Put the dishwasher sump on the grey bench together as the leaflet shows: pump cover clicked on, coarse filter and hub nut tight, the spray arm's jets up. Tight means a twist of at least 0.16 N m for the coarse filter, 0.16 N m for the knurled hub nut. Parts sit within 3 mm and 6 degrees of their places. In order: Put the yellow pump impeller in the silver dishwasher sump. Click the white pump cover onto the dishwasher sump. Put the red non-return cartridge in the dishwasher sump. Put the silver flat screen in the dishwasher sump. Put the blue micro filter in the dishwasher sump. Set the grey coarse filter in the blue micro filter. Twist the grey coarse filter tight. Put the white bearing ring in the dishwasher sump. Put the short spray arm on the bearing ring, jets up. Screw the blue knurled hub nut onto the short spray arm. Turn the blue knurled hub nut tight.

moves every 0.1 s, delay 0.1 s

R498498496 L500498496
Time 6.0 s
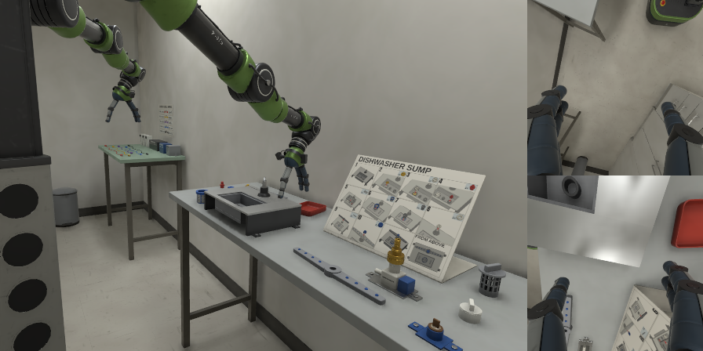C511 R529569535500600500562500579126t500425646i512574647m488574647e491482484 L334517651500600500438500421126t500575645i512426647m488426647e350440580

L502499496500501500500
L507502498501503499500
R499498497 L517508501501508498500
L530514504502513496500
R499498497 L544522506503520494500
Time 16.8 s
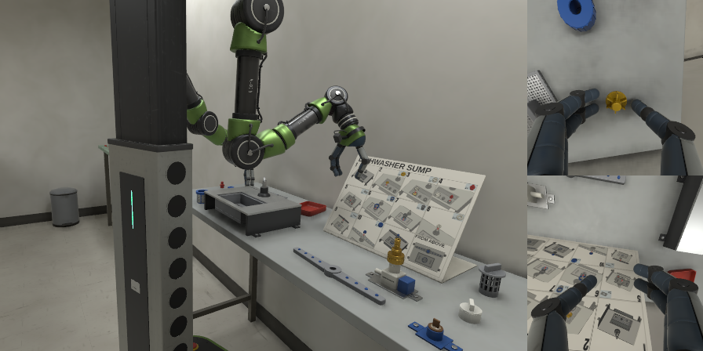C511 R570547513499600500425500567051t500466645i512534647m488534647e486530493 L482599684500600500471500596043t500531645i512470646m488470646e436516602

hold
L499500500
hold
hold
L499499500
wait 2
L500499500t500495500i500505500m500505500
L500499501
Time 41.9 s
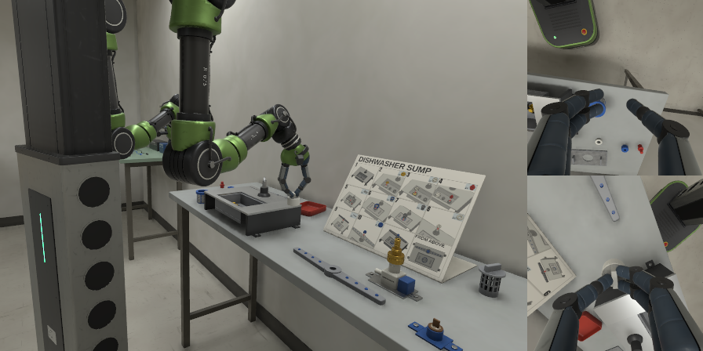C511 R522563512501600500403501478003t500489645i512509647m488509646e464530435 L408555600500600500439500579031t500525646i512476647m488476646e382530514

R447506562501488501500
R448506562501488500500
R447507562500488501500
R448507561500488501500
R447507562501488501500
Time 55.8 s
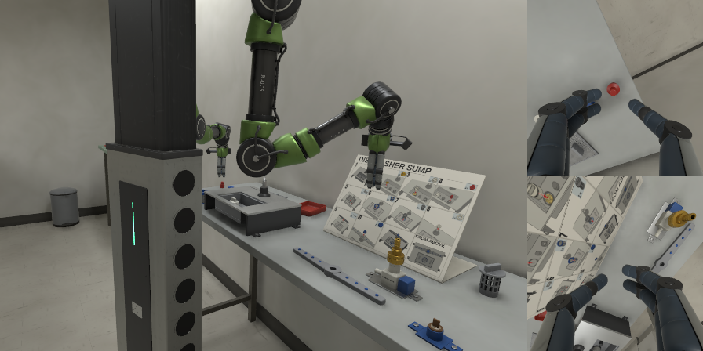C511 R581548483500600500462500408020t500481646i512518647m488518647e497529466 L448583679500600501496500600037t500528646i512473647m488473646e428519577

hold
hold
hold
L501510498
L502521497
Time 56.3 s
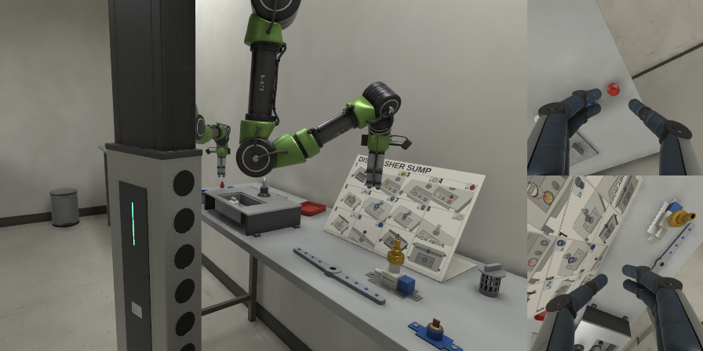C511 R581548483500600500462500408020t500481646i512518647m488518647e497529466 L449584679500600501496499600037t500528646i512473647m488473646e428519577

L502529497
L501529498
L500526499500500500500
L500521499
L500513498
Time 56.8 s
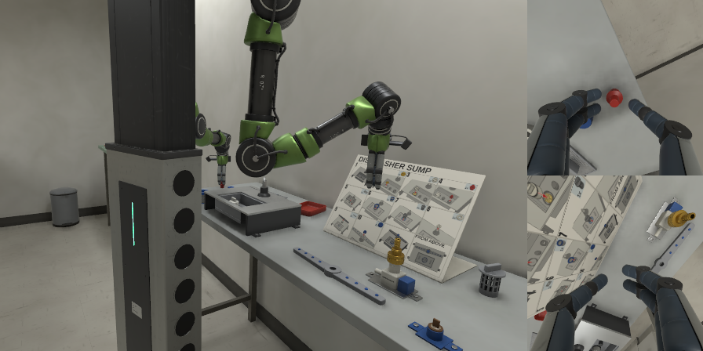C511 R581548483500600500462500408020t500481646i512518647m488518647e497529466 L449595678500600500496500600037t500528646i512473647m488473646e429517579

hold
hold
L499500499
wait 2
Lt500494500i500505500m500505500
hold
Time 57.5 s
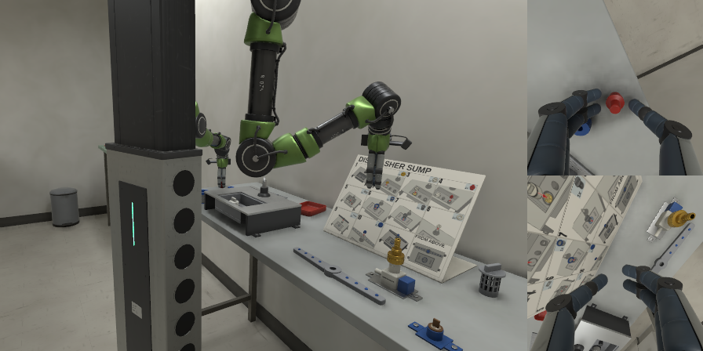C511 R581548483500600500462500408020t500481646i512518647m488518647e497529466 L449597678500600500496500600037t500528646i512473647m488473646e429517580

Lt500494500i500505500
Lt500494500i500505500m500505500
Lt500494500i500505500m500505500
Lt500494500i500505500
Lt500494500i500505500m500505500
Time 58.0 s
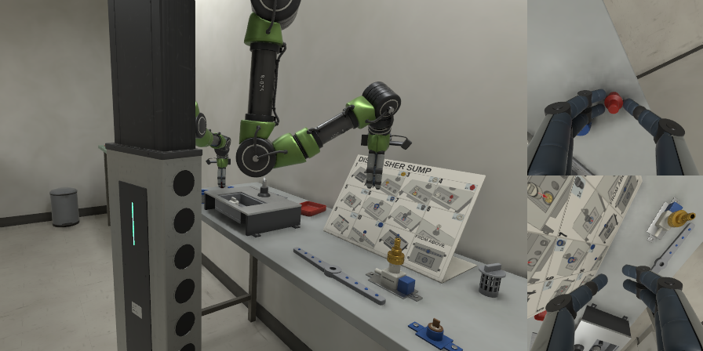C511 R581548483500600500462500408020t500481646i512518647m488518647e497529466 L449597678500600500496500600022t500519646i512480647m488480646e429517580

Lt500498499i500501500m500501500
Lt500495498i500504499m500503499
Lt500492496i500506497m500505498
L500493499
L500483499i500507498m500506498
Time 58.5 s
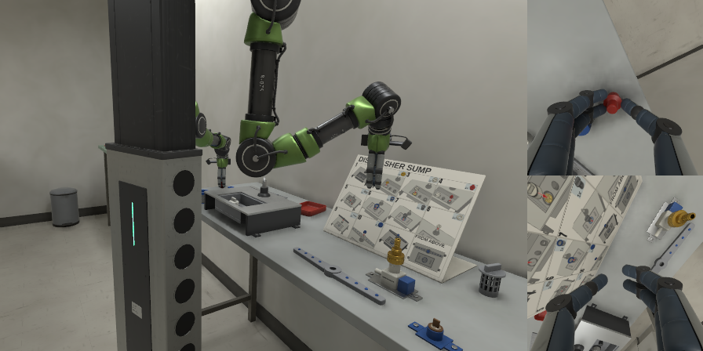C511 R581548483500600500462500408020t500481646i512518647m488518647e497529466 L449597678500600500496500600018t500516645i512481647m488481647e429517580

L502472489503502500500t500493498
L505465472507504501500
L509464452510507501500
L513467437511509501500
L516473428509510502500
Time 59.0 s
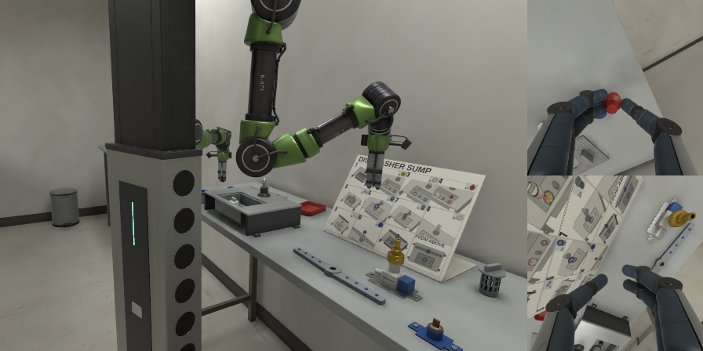C511 R581548483500600500462500408020t500481646i512518647m488518647e497529466 L452584667499600510503490600017t500516646i512481647m488482646e426525561

L518478424507511503500
L519482424504512503500
L519484424502513503500
L519485424500514503500
L518486423499515503500
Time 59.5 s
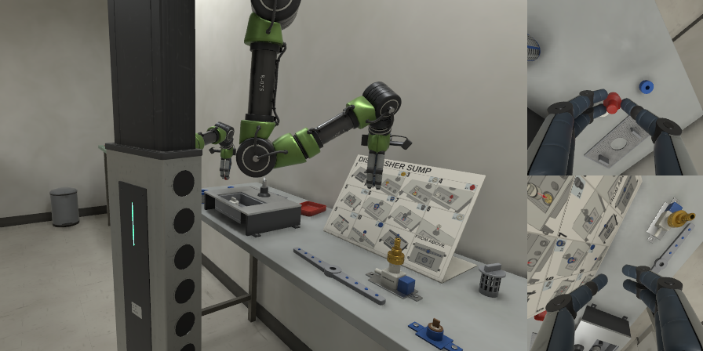C511 R581548483500600500462500408020t500481646i512518647m488518647e497529466 L460577637497599517520484597017t500516646i512481647m488482646e418530534

L517486422498515503500
L516487422497516504500
L516487423496516504500
L515487423495517503500
L514487423494517503500
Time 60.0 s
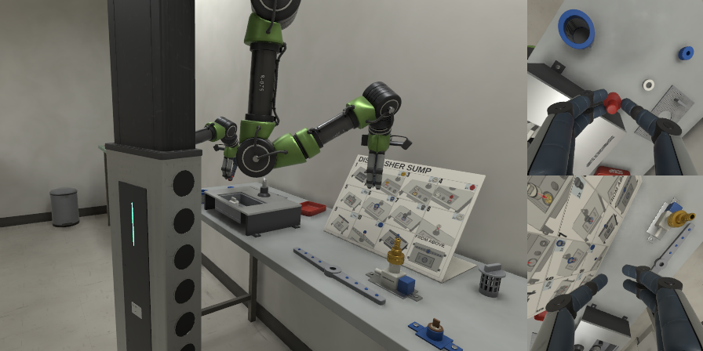C511 R581548483500600500462500408020t500481646i512518647m488518647e497529466 L467572609495599515539488591017t500516646i512481647m488482646e407528521

L514487423493518503500
L515487423492519503500
L516488423492521502500
L519490424492522501500
L523494425492524500500
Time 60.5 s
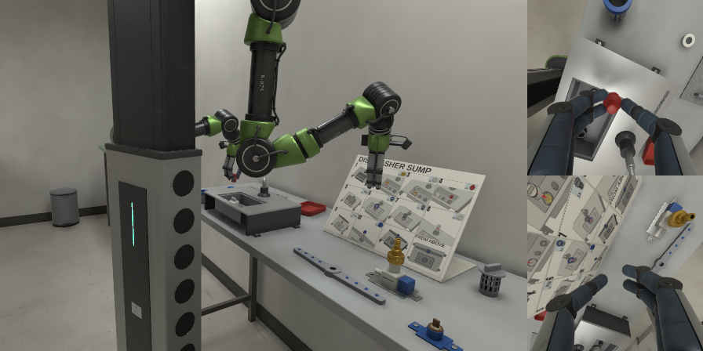C511 R581548483500600500462500408020t500481646i512518647m488518647e497529466 L474566578494600508562497578017t500516646i512481647m488482646e393525519

L528500427493525499500
L532508430494527497500
L532520438495525497500
L527534451496521497500
L519541467497514498500
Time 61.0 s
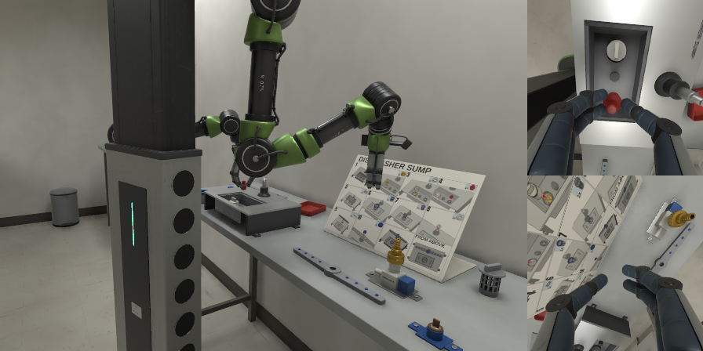C511 R581548483500600500462500408020t500481646i512518647m488518647e497529466 L488570549498600502586500550017t500516646i512481647m488482646e388525531

L511539482
L504529492
L501517497
L499508499499501499500
hold
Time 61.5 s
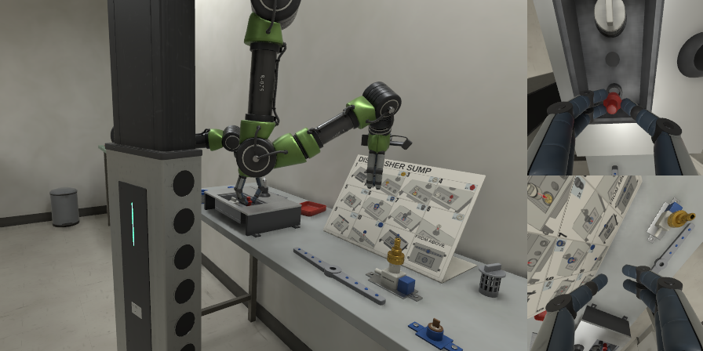C511 R581548483500600500462500408020t500481646i512518647m488518647e497529466 L491581545499600500589500545017t500516646i512481647m488482646e389525533

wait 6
L500500500
hold
hold
L500503500
L501506500
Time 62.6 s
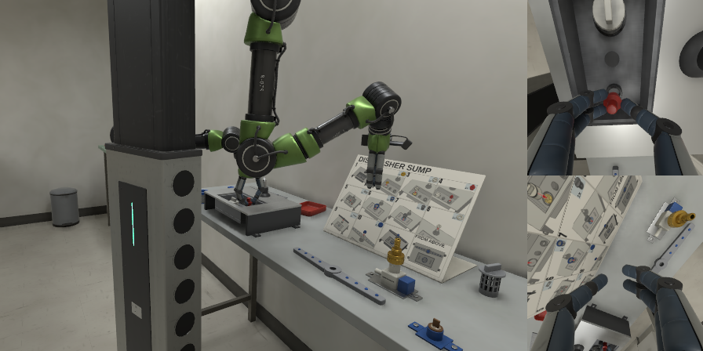C511 R581548483500600500462500408020t500481646i512518647m488518647e497529466 L491582545500600500590500544017t500516646i512481647m488482646e389525532

L501509500
L501510499
L500511499
L499511499
L499511500
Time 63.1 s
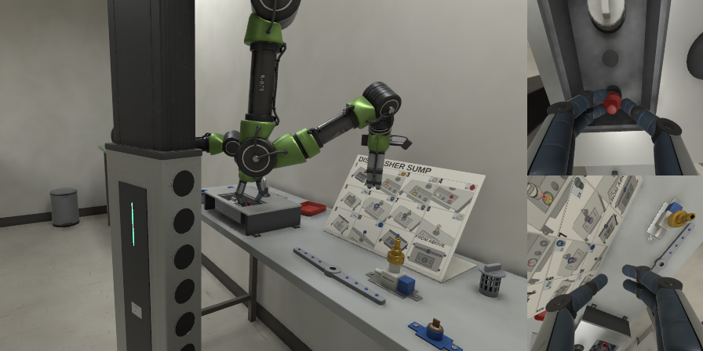C511 R581548483500600500462500408020t500481646i512518647m488518647e497529466 L491586545500600500590500544017t500516646i512481647m488482646e389525532

L499510500
Lt500494498i500508497
L500503500
hold
hold
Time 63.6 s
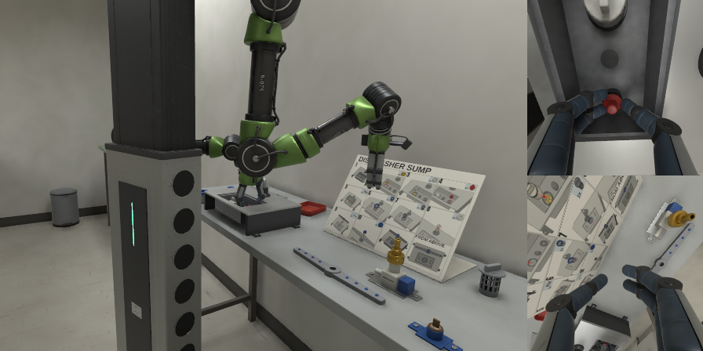C511 R581548483500600500462500408020t500481646i512518647m488518647e497529466 L491589545500600500590500544017t500516646i512482647m488482646e390525532

Lt500495499i500505499m500505499
L499499500t500498500i500502500m500501500
Lt500501500i500499500m500499500
Lt500502500i500498500m500498500
Lt500503500i500497500m500496500
Lt500503500i500496500m500496500
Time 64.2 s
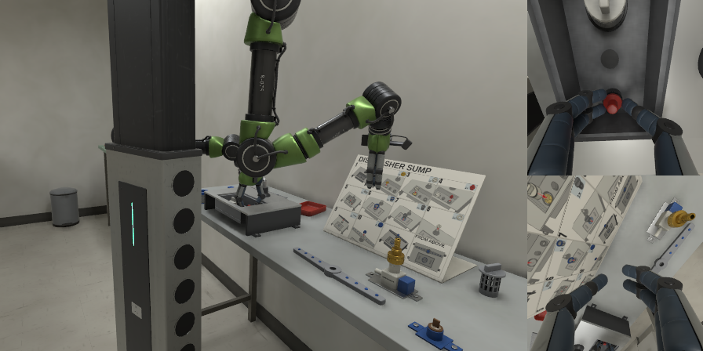C511 R581548483500600500462500408020t500481646i512518647m488518647e497530466 L491589545500600500590500544021t500518646i512480647m488480647e389525532

Lt500504500
Li500500499m500501500
L500494499m500501500
L500484499t500501499i500501500
L499469502500498500500
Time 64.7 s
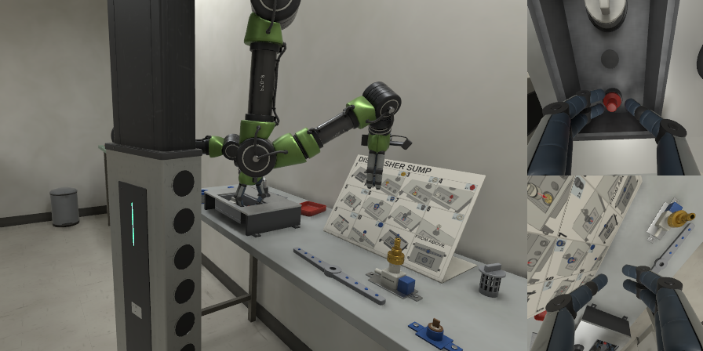C511 R581548483500600500462500408020t500481646i512518647m488518647e497529466 L491587545500600500590500544027t500522646i512478646m488478647e389525532

L497456506500496500500
L493455515500489500500
L489465527500480500500
L486479539500473501500
L485490546500468501500
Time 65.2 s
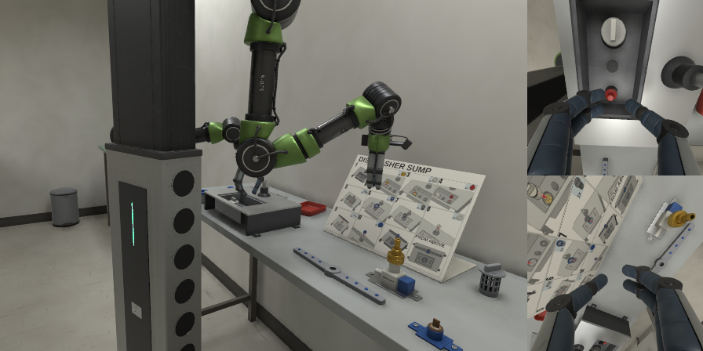C511 R581548483500600500462500408020t500481646i512518647m488518647e497529466 L488572552500600499580500560028t500523645i512478647m488478647e389525530

L486496551501467501500
L488499555501466500500
L491501558501466500500
L494501562501465500500
L497501567501465501500
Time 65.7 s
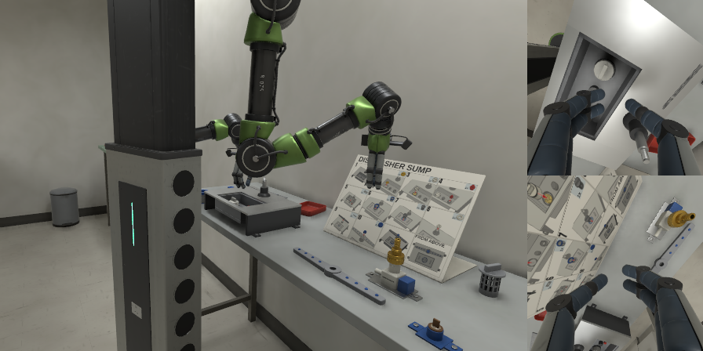C511 R581548483500600500462500408020t500481646i512518647m488518647e497529466 L484572574500600499544501590028t500523645i512478647m488478647e397527525

L500501571501466501500
L504501576501466501500
L508501581501466501500
L512501586501465500500
L516500590502465500500
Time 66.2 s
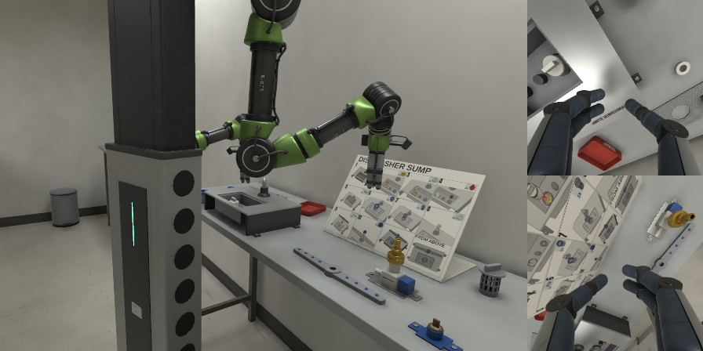C511 R581548483500600500462500408020t500481646i512518647m488518647e497529466 L485572605500600499497501600028t500523645i512478647m488478647e419530535

L519500594502466500500
L521500597501466501500
L522502595501467501500
L521507589501470501500
L520514579501474500500
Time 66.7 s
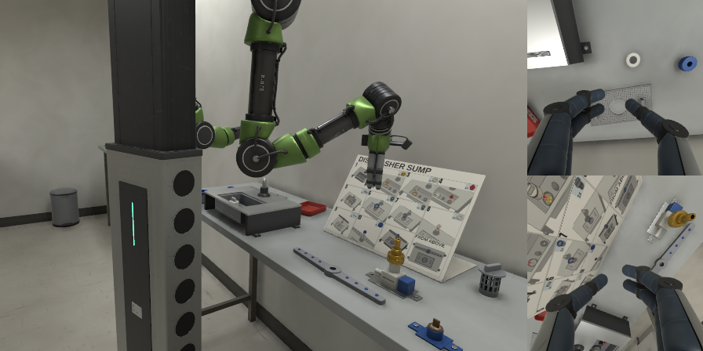C511 R582548483500600500462500408020t500481646i512518647m488518647e497529466 L492574639500600499456501590028t500523645i512478647m488478647e440524557

L514526559502481500500
L509538537502488500500
L504540517501494500500
L502535506
L500522500
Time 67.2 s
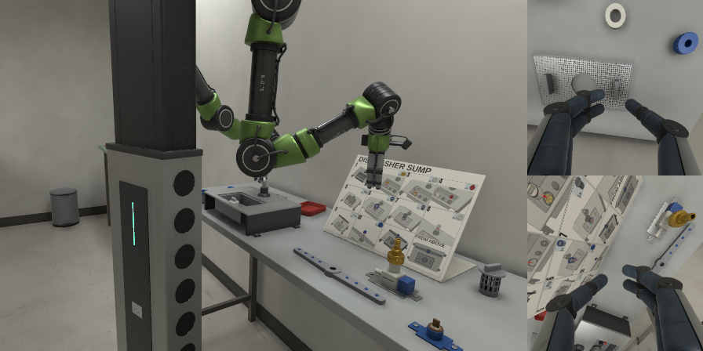C511 R581548483500600500462500408020t500481646i512518647m488518647e497529466 L497586659499600499437500578028t500523645i512478647m488478647e455509580

hold
hold
hold
hold
hold
L498504501501500499500t500499500i500502500m500502500
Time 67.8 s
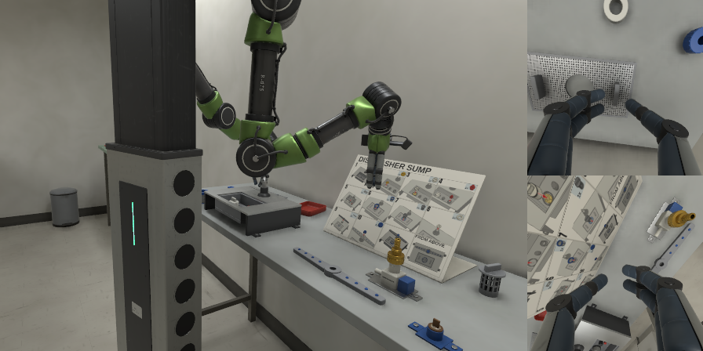C511 R581548483500600500462500408020t500481646i512518647m488518647e497529466 L497590659500600499437500578028t500523645i512478647m488478647e456507582

L497508503t500494498i500506498m500505498
L496513502t500498499i500503499m500502499
L497516502t500493498i500506498m500506498
L498517500t500500501i500500501m500500501
L499515500t500496499i500503499m500503499
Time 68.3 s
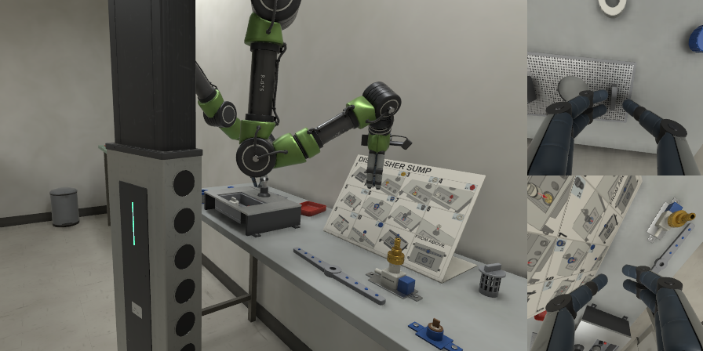C511 R581548483500600500462500408020t500481646i512518647m488518647e497529466 L496596660500600500437500578017t500517644i512483645m488483645e458504584

L499509499t500504501i500497501m500497501
Lt500503501
hold
Lt500502501
Li500498501
L499500499t500502501
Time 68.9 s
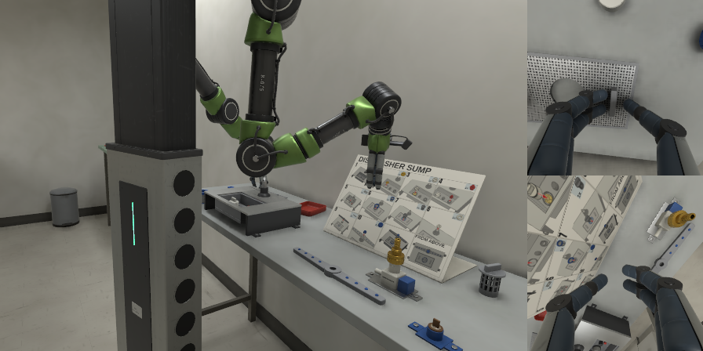C511 R581548483500600500462500408020t500481646i512518647m488518647e497529466 L496598660500600500437500578022t500520645i512481646m488480646e459502586

hold
hold
hold
Lt500496500i500505500m500504500
hold
Lt500495500
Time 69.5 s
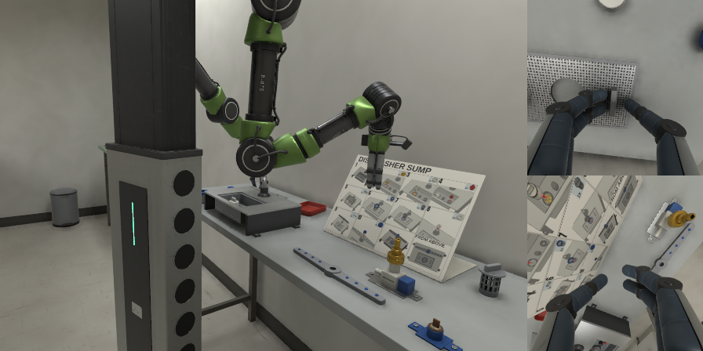C511 R581548483500600500462500408020t500481646i512518647m488518647e497529466 L496598660500600500437500578021t500520645i512482647m488482646e460502586

Lt500495500i500505500m500504500
Lt500495500i500505500m500504500
Lt500495500i500502500
Lt500495500i500499500m500504500
Lt500495500m500504500
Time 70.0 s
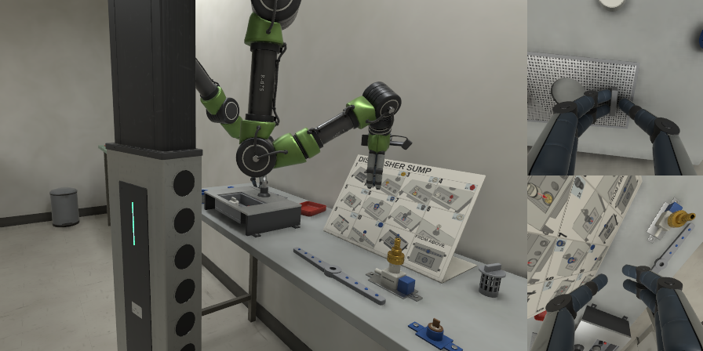C511 R581548483500600500462500408020t500481646i512518647m488518647e497529466 L497598660500600500437500578009t500513645i512487647m488487646e460502586

Lt500495500m500499500
Lt500495500
Lt500497498i500504498m500504498
Lt500490495i500510497m500512496
Lt500484490i500517493m500519492
Lt500482490
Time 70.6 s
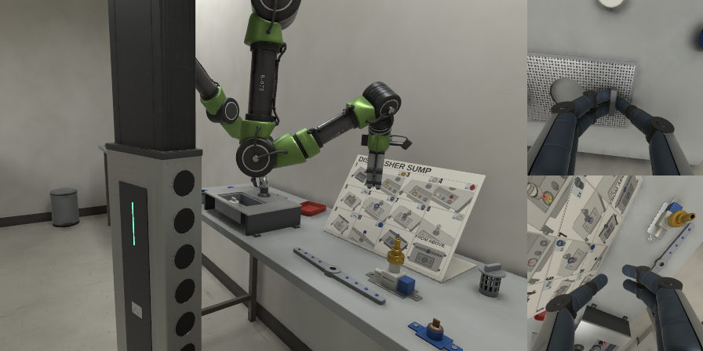C511 R581548483500600500462500408020t500481646i512518647m488518647e497529466 L496598660500600500437500578003t500508644i512488646m488488646e460502586

L498495499m500517493
L498485499
L497471497
L495457492
L491447484
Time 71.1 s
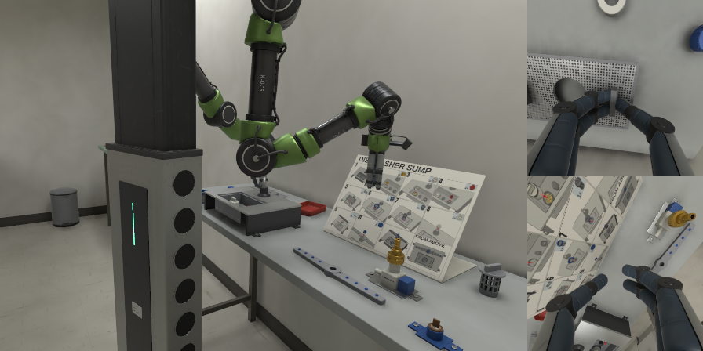C511 R581548483500600500462500408020t500481646i512518647m488518647e497529466 L496591660500600500437500578002t500507644i512488646m488488646e455508581

L487441475499502499500
L482440466
L479442459498503499500
L477446454498503499500
L475449452497504499500
